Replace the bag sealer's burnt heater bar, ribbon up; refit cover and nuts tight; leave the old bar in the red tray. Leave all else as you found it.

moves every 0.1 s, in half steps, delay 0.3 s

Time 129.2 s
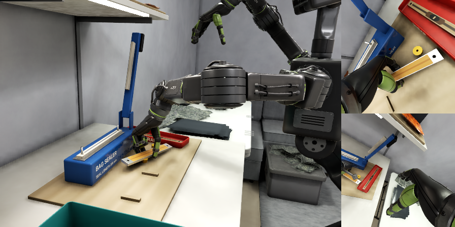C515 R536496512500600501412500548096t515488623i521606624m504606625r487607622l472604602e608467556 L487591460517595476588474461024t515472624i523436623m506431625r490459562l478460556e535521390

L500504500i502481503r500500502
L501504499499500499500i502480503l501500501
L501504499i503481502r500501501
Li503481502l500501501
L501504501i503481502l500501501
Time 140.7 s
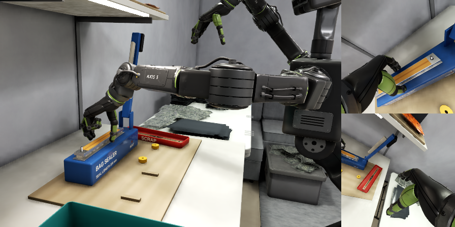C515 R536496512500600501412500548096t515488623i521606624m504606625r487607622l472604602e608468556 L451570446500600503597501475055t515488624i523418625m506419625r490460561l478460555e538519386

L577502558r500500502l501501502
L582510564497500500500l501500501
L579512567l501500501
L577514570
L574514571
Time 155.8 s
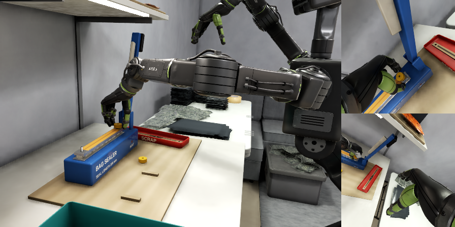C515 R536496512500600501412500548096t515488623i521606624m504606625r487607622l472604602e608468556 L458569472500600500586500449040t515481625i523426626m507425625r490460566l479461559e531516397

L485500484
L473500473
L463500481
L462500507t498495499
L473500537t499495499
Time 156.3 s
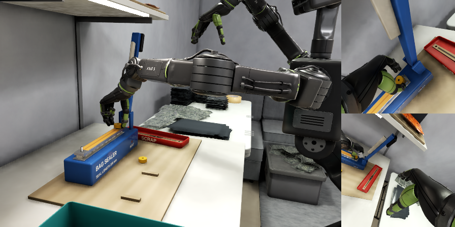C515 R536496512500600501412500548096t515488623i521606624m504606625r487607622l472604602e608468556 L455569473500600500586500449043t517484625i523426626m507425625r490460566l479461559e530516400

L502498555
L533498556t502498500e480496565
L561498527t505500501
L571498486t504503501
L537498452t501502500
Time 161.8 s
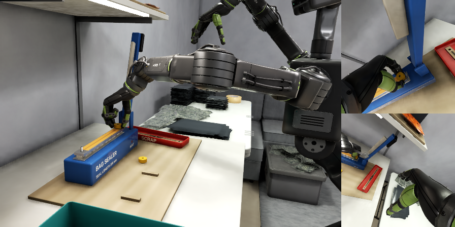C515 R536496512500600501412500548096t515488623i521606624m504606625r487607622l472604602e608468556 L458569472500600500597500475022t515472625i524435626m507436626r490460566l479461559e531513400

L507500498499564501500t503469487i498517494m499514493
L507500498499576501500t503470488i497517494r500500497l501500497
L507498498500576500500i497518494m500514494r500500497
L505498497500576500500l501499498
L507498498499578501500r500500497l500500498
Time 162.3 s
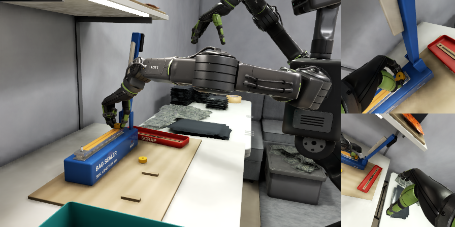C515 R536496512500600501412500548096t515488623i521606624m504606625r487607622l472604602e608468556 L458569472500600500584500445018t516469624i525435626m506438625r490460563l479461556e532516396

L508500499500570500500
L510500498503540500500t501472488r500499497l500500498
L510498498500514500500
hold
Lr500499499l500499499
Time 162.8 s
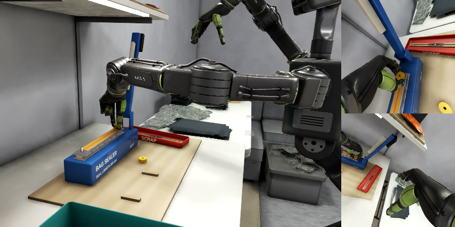C515 R536496512500600501412500548096t515488623i521606624m504606625r487607622l472604602e608468556 L458569472500600500536500407018t517469624i524435626m506438625r490460559l479460554e529521401

Lt500481494i498513496m500509496
Lt500496499i499503499m500502499r500501500l500500501
Lt500502500i500498500m500499500r500501501l500501501
Lt500503500i500497500m500497500
Lt500506500i500495500m500494500r500500501
Lt499508500i499494499m500491499r500500502l501501502
Lt499506500i499496499m501492499r500500506l501501505
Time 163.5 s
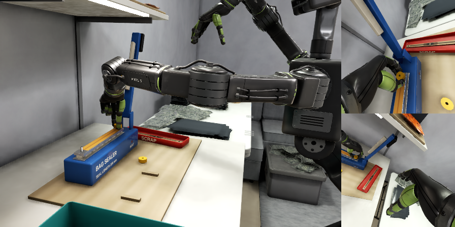C515 R536496512500600501412500548096t515488623i521606624m504606625r487607622l472604602e608468556 L458569472500600500530500405022t517471624i525432626m506436626r490459558l478460553e528522402

Lt499503500i499500500m500496500
Lt499501500m500500501r500500504l500500503
Lr500500502l500500502
L506500500500488500500m500502500r500500502
L506500500500458500500l500500501
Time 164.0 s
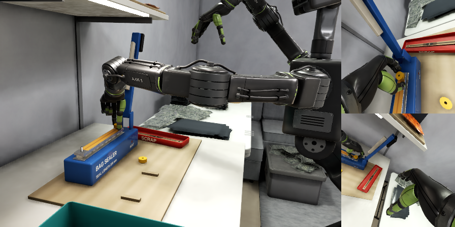C515 R536496512500600501412500548096t515488623i521606624m504606625r487607622l472604602e608468556 L459569472500600500530500405037t516478624i524427625m506426625r490460563l479461557e528522402

L506498500500432500500
L506498500500424500500l500500501
L506498502500422500500
L506500502500422500500
L506500502500420500500e478482552
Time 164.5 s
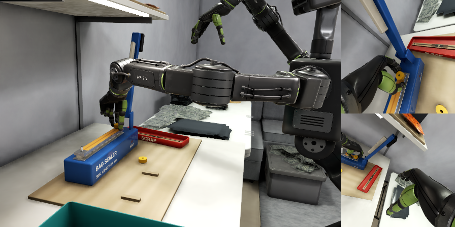C515 R536496512500600501412500548096t515488623i521606624m504606625r487607622l472604602e608468556 L458569472500600500561500421035t515478624i523428626m506428625r490460566l478461559e531519396

L504500501500436500500
L503498500501470501500
L504502498500492500500
hold
hold
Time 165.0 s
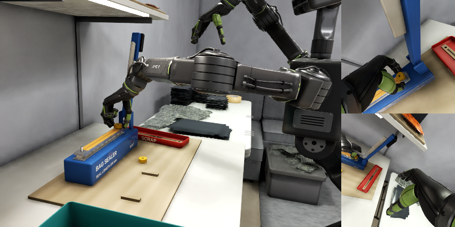C515 R536496512500600501412500548096t515488623i521606624m504606625r487607622l472604602e608468556 L458569472500600500597500474035t515478624i523428626m506428625r490460566l478461560e530514399

Lt500496500i500506500m500505500
hold
L507502498t499496500i500507499m500505500
Lt499497501i500507500m500505500
L506500500t500497500m500505500
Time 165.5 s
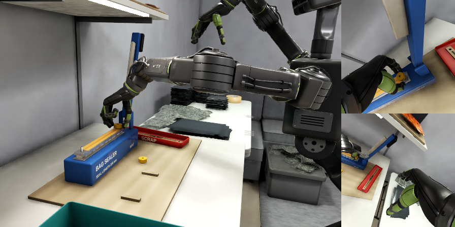C515 R536496512500600501412500548096t515488623i521606624m504606625r487607622l472604602e608468556 L458569472500600500597500475030t516477624i523431626m506431625r490460566l478461560e530514400

Lt500496500i500500499m500505500
Lt500499500i500499499m500505500
Lt501494499i499507499m500502499
Lt502484495i498513497m500507496r500500498l501499498
Lt503476491i498516495m500511494r500500497
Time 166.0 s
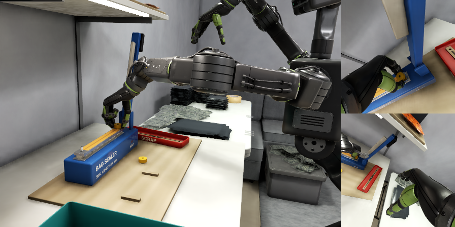C515 R536496512500600501412500548096t515488623i521606624m504606625r487607622l472604602e608468556 L458569472500600500597500475021t515473625i524435626m506438626r490460566l478461560e530514399

Lt503474490i498517494m499512494l501499497
Lt503478492i498515495m499510495r500500497
Lt503475491i497516494m499511495r500500497l500500498
Lt504472490i496518494m500512495l500500498
Lt504471488i496518493m500513494r500500497l500500498
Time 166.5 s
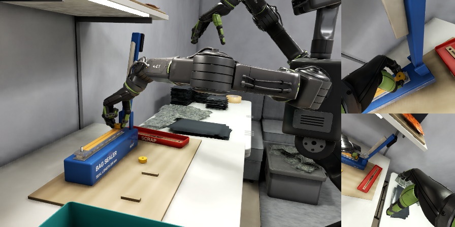C515 R536496512500600501412500548096t515488623i521606624m504606625r487607622l472604602e608468556 L458569472500600500597500475018t515471624i525437626m506439624r490460563l479460557e530514399

Ll500499498
L507500498500520500500i498519493r500499497l500499498
L507500498500552500500l500499498
L508500499500572500500
L508500499499578501500t502472489r499499499l500499498e482522529
L508498499499580501500
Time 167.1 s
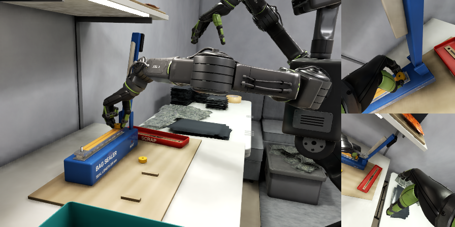C515 R536496512500600501412500548096t515488623i521606624m504606625r487607622l472604602e608468556 L458569472500600500594500465017t516470624i524436626m506439625r491459558l479459553e531516397

L508498499499582501500
L511500499500582500500i496521492r500499499
L513500501501554499500
L514500499500522500500t497472489m499511495r500499499
hold
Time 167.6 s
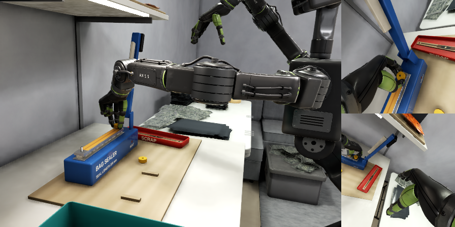C515 R535496512500600501412500548096t515488623i521606624m504606625r487607622l472604602e608468557 L458569472500600500546500411017t519470624i525435626m506440624r490458557l478458551e529522400

hold
L511498499t496479492i495517494m501509496
Lt498492498i498506499m501504499
L510496498t500501500i500499500m500499500
Lt500503500i501497500m500497500
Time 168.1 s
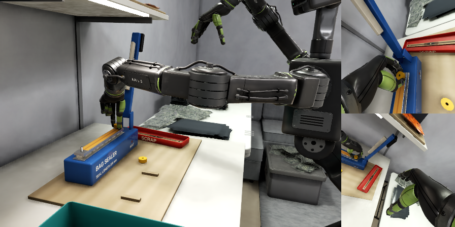C515 R536496512500600501412500548096t515488623i521606624m504606625r487607622l472604602e608467556 L458569472500600500531500405016t520469624i526436626m505440625r490457556l478458551e529522401

Lt500505500i500496499m500496499
L510496501t498515500i500487498m501484499r500501502l500501501
L509486502t497516500i498483498m501478499r500502506l501502505
L507476501500498500500t496512500i498489499m502480499r500501505l500502504
L506480500500486500500i498497500m501494500r500501503l501502504
L507488498500476500500m501502501r500502503l500501504
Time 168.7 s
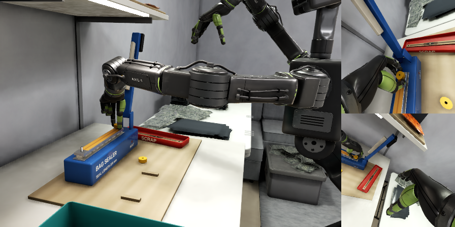C515 R536496512500600501412500548096t515488623i521606624m504606625r487607622l472604602e608468556 L459568472500600500530500405038t519479624i527425625m505428624r490458557l478459551e529522401

L510490498500470500500m500504501r500502503
L514490496500466500500r500501503l500500503
L527492494500464500500
L543496490500464500500r500499501
L554500487500464500500r500499501
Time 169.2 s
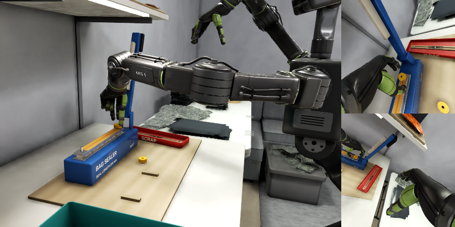C515 R536496512500600501412500548096t515488623i521606624m504606625r487607622l472604602e608468556 L459564472500600500545500411055t516488624i524418625m506418625r490461563l478461558e530520398

L556502485500464500500i499501500r500499501
L553504480500464500500
L548508476501464499500
L542514468501464499500
L536516462499464499500
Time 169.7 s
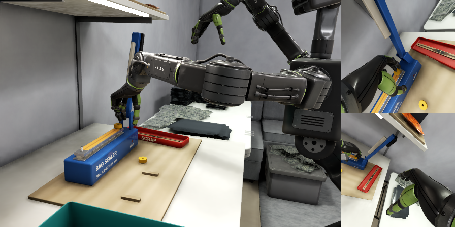C515 R536496512500600501412500548096t515488623i521606624m504606625r487607622l472604602e608468556 L470564468499600500575501433054t515488624i524419625m506418625r490460566l478461559e538518386

L531522456499466499500
L528532456501466499500
L524556460501472499500
L518572471499480499500
L510560485499488499500
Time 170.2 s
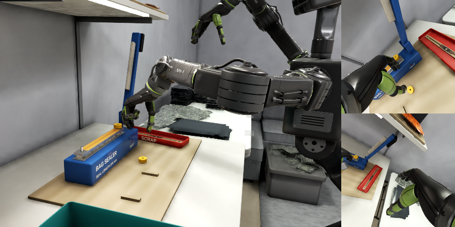C515 R536496512500600501412500548096t515488623i521606624m504606625r487607622l472604602e608468556 L480568458499600500593501462054t515488624i523419625m506418625r490460566l478461559e545522377

L507540495
L506520500
L504508501
hold
hold
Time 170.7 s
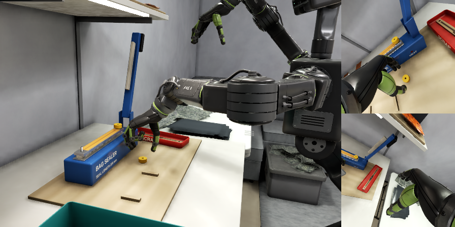C515 R535496512500600501412500548096t515488623i521606624m504606625r487607622l472604602e608468556 L482583453500600500597500475054t515488624i523419625m506418625r490460566l478461559e546525376

hold
L503510500t500495500i500505500m500505500e474494530
L504520501
L503526503t500495500i500505500m500505500
L504530501t499496500i500504500m500504500
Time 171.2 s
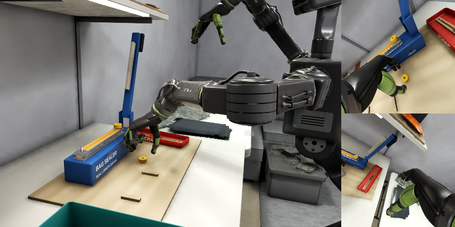C515 R536496512500600501412500548096t515488623i521606624m504606625r487607622l472604602e608468556 L482584453500600500597500475052t515487624i523420625m506419625r490460566l478461559e546524376

L503528500i500504500m500504500
L504522498t500497500i500504500m500504500
L506514500t500497500i500504500m500504500
L504508501t500497500i500504500m500504500
L503504500t500496500i500504500m500504500
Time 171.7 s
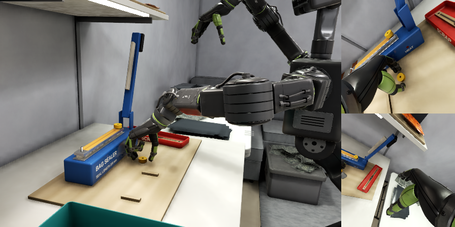C515 R536496512500600501412500548096t515488623i521606624m504606625r487607622l472604602e608468556 L482591453500600500597500475038t515480624i523428625m506427625r490460566l478461559e545526377

Li500503500m500504500
Lt500496500i500503500m500504500
Lt500495500i500503500m500504500
Lt501500500i500503500m500504500
Lt501500500i500504500m500504500
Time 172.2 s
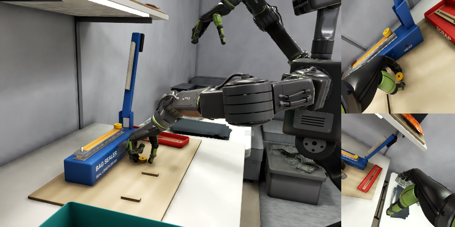C515 R536496512500600501412500548096t515488623i521606624m504606625r487607622l472604602e608468556 L482592453500600500597500475030t515478624i523433625m506433625r490460566l478461559e545526377

L503500500t500500499m500504500
L504496498t500499500i500504500m500504500
L506486500i500504500m500504500
L506478500i500504500m500505500
L506476500i500504500m500505500
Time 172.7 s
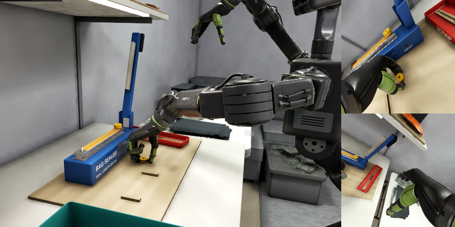C515 R535496512500600501412500548096t515488623i521606624m504606625r487607622l472604602e608468556 L482591453500600500597500475024t515479624i523439625m506440625r490460566l478461559e545526377

L504480498t500496500i500499500m501500500
L503488500t500489498i500502499m500502498r500500499l501500499
L501494501t501483496i499505498m500505497r500500497l501500497
Lt501481495i498509497m499509496
Lt501483496r500500497l501500497
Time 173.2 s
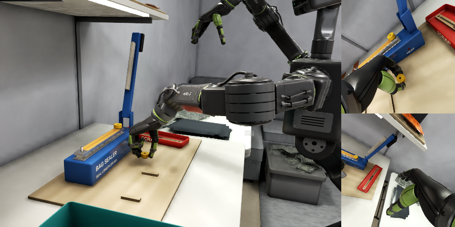C515 R536496512500600501412500548096t515488623i521606624m504606625r487607622l472604602e608468556 L482586453500600500597500475022t515478625i524440625m506442626r490460566l479461559e546525376

Lt501483496i498510497m499510496r500500497l501499497
Lm500509496
L506498500r500500497l500500498
L504484498500496500500t501482496l500500498
L501464496500490500500r500499497
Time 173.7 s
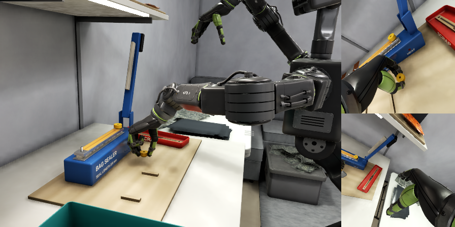C515 R536496512500600501412500548096t515488623i521606624m504606625r487607622l472604602e608468556 L482586453500600500597500475019t515476624i523441625m506443625r490460561l480460555e545525377

L494438489500480500500
L483418480500470500500l500499499
L468422464500464500500e472472531
L451438446500464500500r499499499l500499499
L439460433500466500500
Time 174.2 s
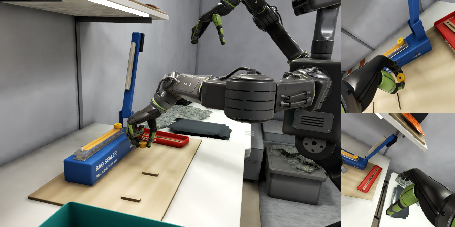C515 R536496512500600501412500548096t515488623i521606624m504606625r487607622l472604602e608468556 L480573451500600500599500490019t515476624i523441625m507443625r490459558l479460552e545523377

L433482425500468500500
L430494422500468500500r500499499l500499499
L430498422499470501500
L431500423499472501500e460488548
L437500429499474501500
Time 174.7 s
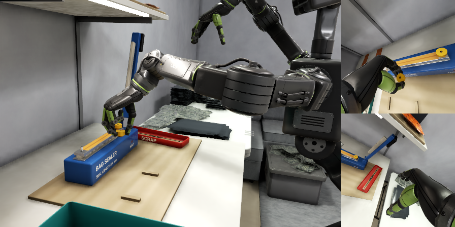C515 R536496512500600501412500548096t515488623i521606624m504606625r487607622l472604602e608468556 L462563432500600501597500522019t515476624i523441625m507443625r490458556l478459551e544520379

L454498446499480501500
L474502469499488501500
L489500485
L500500494499498501500
L504500498
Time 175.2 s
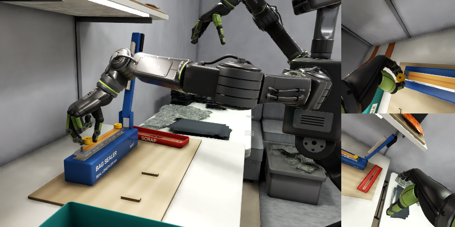C515 R536496512500600501412500548096t515488623i521606624m504606625r487607622l472604602e608468557 L446563416500600501591500542019t515476624i523441625m507443625r490458556l478458551e540519383

hold
hold
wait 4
L502504507501500501500
L498508514504500501500
L498512514
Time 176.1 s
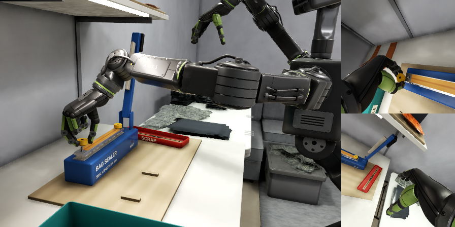C515 R536496512500600501412500548096t515488623i521606624m504606625r487607622l472604602e608468557 L445563416499600500590500543019t515476624i523441625m507443625r490458556l478458551e539519384

L499512510
L503512505501500501500
L506510502
L506504500
hold
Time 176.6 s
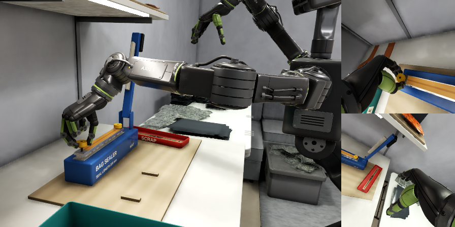C515 R536496512500600501412500548096t515488623i521606624m504606625r487607622l472604602e608468557 L444566419499600502590500543019t515476624i523441625m507443625r490458556l478458551e538519385

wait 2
L506504500
L506508500
L506508500
L506504500500506500500
L506502500499538501500
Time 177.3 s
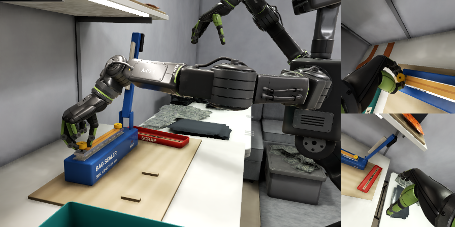C515 R536496512500600501412500548096t515488623i521606624m504606625r487607622l472604602e608468557 L443568419498600503590500543019t515476624i523441625m507443625r490458556l478458551e538520385

L506502500499566501500
L506502500499550501500
hold
hold
hold
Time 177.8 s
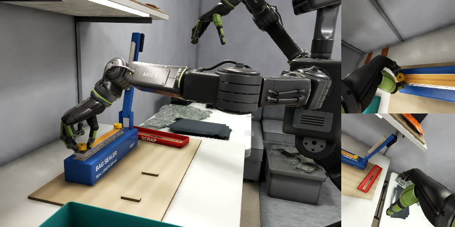C515 R536496512500600501412500548096t515488623i521606624m504606625r487607622l472604602e608468557 L443568419499600503598501518019t516476625i523441626m507443625r490458556l478458551e541521382

Lt499491498i500505498m499504498
Lt501500500i500501500m500501500
Lt500502500i500498500m500498500
Lt500504500i499496500m500496500
Lt499509500i500486500m500484500r500501502l500501501
Li500485500m500484500r500503503l501503503
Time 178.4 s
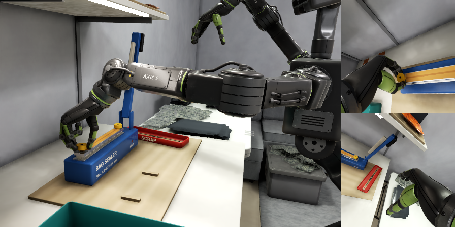C515 R536496512500600501412500548096t515488623i521606624m504606625r487607622l472604602e608468557 L443568419499600503600501510022t517478625i524440626m506442625r490458556l478458551e541522381

Lt499501500i500491500r500502506l501502505
Lt499497500m500496500
L506498500t499496500r500500503l500500502
Lr500500502l500500503
L503500503499500499500r500500502
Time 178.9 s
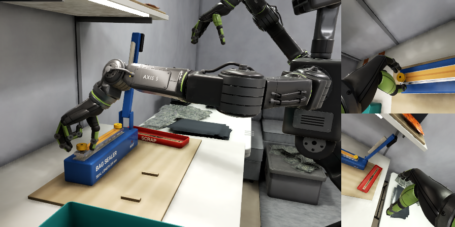C515 R536496512500600501412500548096t515488623i521606624m504606625r487607622l472604602e608468557 L443569419499600503600501510043t516483625i523425626m506425625r490460561l479461555e542522381

L499502504494500498500r500500502
L491504495r500500502l500500502
L484502475r500500502
L476500473500500500500
L461500490t499494499e441494582
L463500518t500493499l501500500
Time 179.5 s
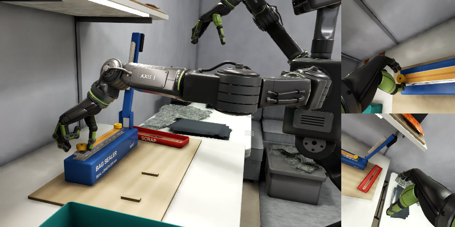C515 R536496512500600501412500548096t515488623i521606624m504606625r487607622l472604602e608468557 L442569418500600500600500510042t515483625i523425626m506425625r490460565l478461559e540521383

L480496544t503492499
L510496552
L541498544500500500500t507499501
L553500515t506505501
L548500479t502508501
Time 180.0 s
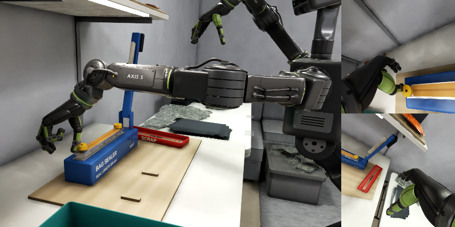C515 R535496511500600501412500547096t515488623i521606624m504606625r487607622l472604602e608468557 L433569419500600500600500510035t511475623i523425626m506425625r490460566l479461560e534520391

L529500459t500506501
L505502451t496506501
L482502460t492502500
L461502484t491495499
L460500518t494492499
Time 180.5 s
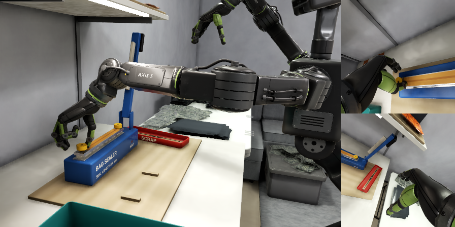C515 R536496512500600501412500548096t515488623i521606624m504606625r487607622l472604602e608468556 L441569419500600500600500510044t523484625i523425626m506425625r490460566l479461560e539521384

L479498545t499491499
L510498552t502494500e471496554
L543498546t506498501
L555498519t507505502
L550502480t505511502
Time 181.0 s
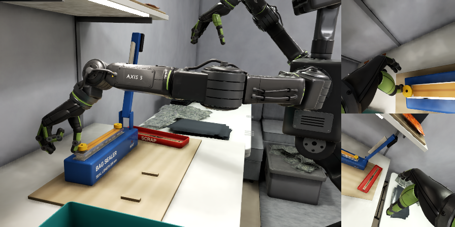C515 R535497511500600501412500547096t515488623i521606624m504606625r487607622l472604602e608468557 L432569419501600500600499510036t508477623i523425626m506425625r490460566l479461560e534520391

L530502454500500500500t501511501
L505502449t496510501
L482504460t491505500
L461502484t491497500
L461500517t495493499
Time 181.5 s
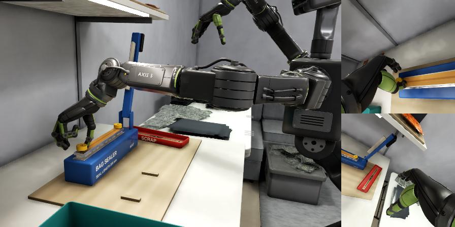C515 R536496512500600501412500548096t515488623i521606624m504606625r487607622l472604602e608468556 L441569419500600500600500509044t523484625i523425626m506425625r490460566l479461560e539521384

L482500545t499493500
L512496553t502493500
L543496546t507497501e483496525
L555500519t508505501e499494504
L550502480t505511502e504502496
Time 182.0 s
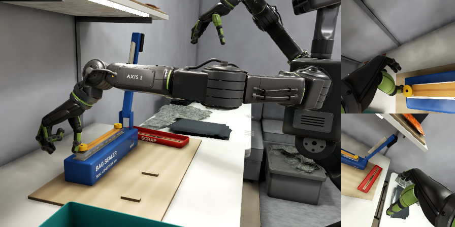C515 R535496512500600501412500547096t515488623i521606624m504606625r487607622l472604602e608468557 L433569419501600500600499509038t507479624i523425626m506425625r490460566l479461560e534520391

L530502454t500511501
L505502449t496509500
L482504460t492504500
L461502487t492496500
L463500518t496493500
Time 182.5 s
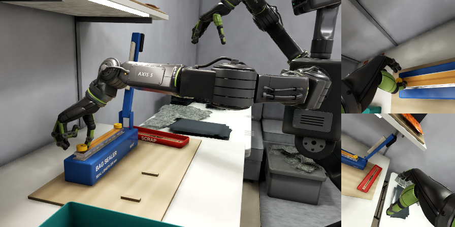C515 R536496512500600501412500548096t515488623i521606624m504606625r487607622l472604602e608468556 L441569419500600500600500509044t522485625i523425626m506425625r490460566l479461560e539520384

L483498544t500491499
L512496550t503493499
L543498546t507497500
L558500519t507504501
L563502481t504510502
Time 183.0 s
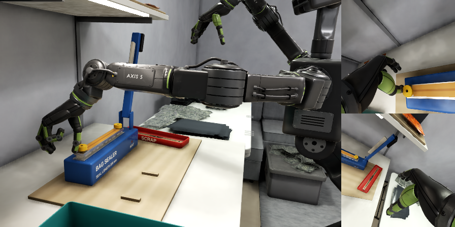C515 R535496512500600501412500547096t515488623i521606624m504606625r487607622l472604602e608468557 L433569419500600500600500509038t508478623i523425626m506425625r490460566l479461560e534520391

L549502466t500510502
L530502478t498507501
L514500496t498502500
L507500504t498499500
hold
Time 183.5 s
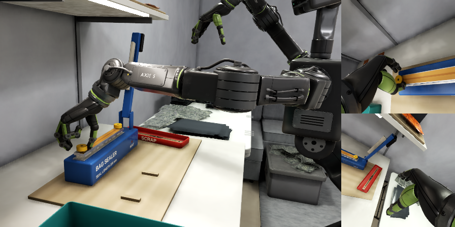C515 R536496512500600501412500548096t515488623i521606624m504606625r487607622l472604602e608468556 L444569419500600500600500509041t517481624i523425626m506425625r490460566l479461560e541521382

hold
hold
hold
hold
L497502513
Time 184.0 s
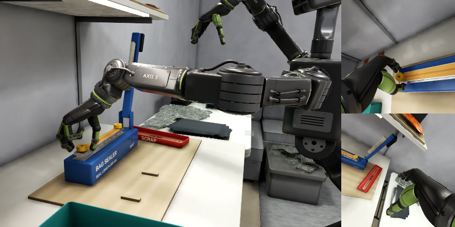C515 R536496512500600501412500548096t515488623i521606624m504606625r487607622l472604602e608468557 L444569419500600500600500509041t515481625i523425626m506425625r490460566l479461560e541521381

L490502520
L495502503
L500500476
L493498459e475494534
L482498460e469496544
